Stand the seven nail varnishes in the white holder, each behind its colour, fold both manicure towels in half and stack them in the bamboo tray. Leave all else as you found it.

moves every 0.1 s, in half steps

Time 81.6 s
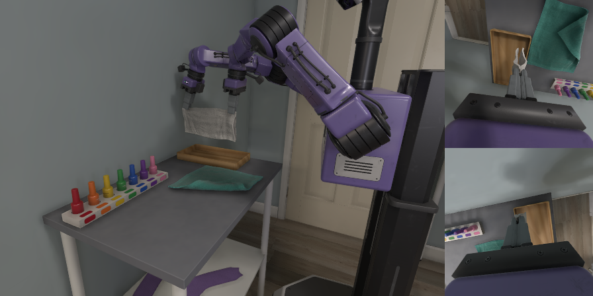C517 R463539522470594516547500588003e561499529 L511539496491599512452506412003e530479407

hold
hold
L502500501
R501500503
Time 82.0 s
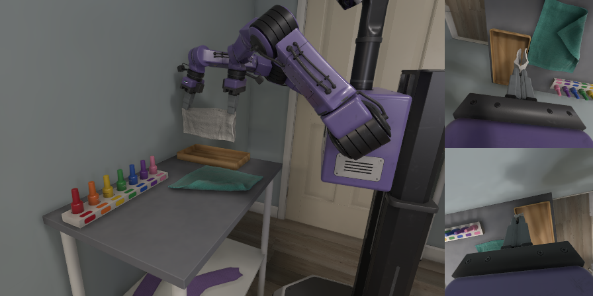C517 R463539521470594516547500588003e561499529 L511539496491599512452506412003e530479406

hold
hold
R500500500500500500500 L500500500500500500500
hold
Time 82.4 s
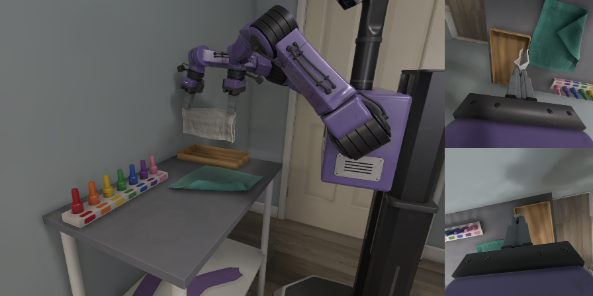C517 R463539521470594516547500588003e561499529 L511539496490599512453506412003e530479406

R500500500
hold
hold
hold
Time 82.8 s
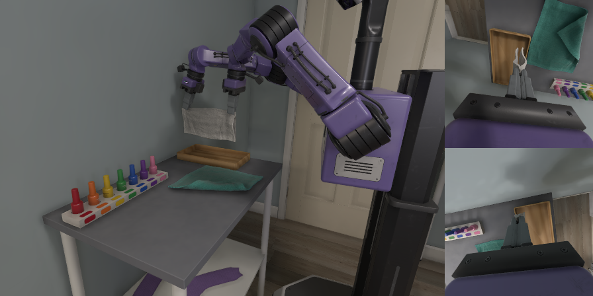C517 R463540521470594516547500588003e561499529 L511540496490599512453506412003e530479406

R499510497 L501508498
R498522496 L499522497497500501500
R496544492500500500500 L497544493493498503500
R492564490500498500500 L496564492492498504500
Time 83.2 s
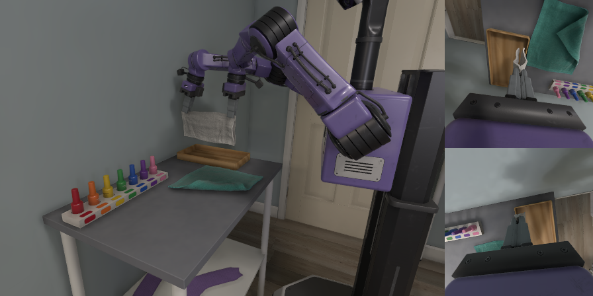C517 R463543520470594516547500588003e561500529 L511543495490599511453505412003e530479407

R494576491 L496576492492498504500e490516515
R496578492 L497578493493498503500e487518515
R499574497 L499574497e489520517
R502568504 L505568503e492520519
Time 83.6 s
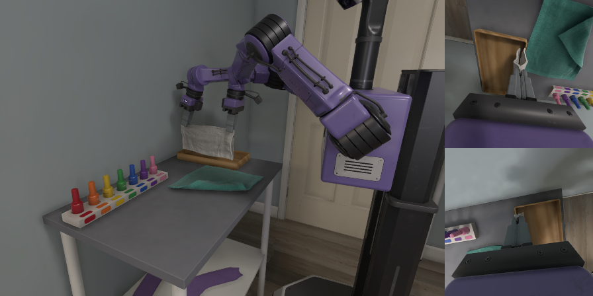C517 R462557519470594516546500589003e560504531 L510557494488599506455500411003e528482410

R511560520 L511558520e497522529
R518550534 L518550534e502524540
R524544546 L524544546e507526551
R527544552500500500500 L527544550e510528553
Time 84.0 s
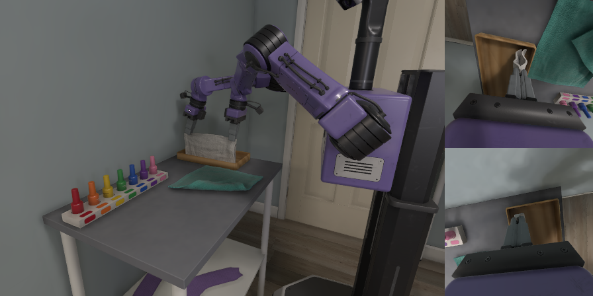C517 R465568524470594516546500589003e562507537 L513568499488599506455500411003e528487417

R527544552 L527544552e512532554
R527546552 L527546552e513536555
R525546549 L527546550e514536553
R523548547 L524548546e515538549
